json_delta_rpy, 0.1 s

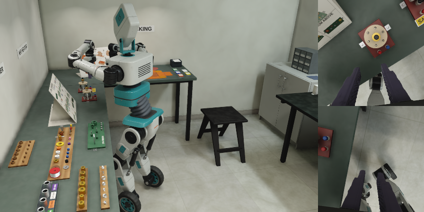R 334 -183 182, 0 0 -100, -71 -71 0, 26. L 460 -43 220, 0 0 -100, 26 -97 0, 45. Base. Camera -1047 1640 899, 43 -81 -39, -88 -47 1

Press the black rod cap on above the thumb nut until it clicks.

{"done": true}
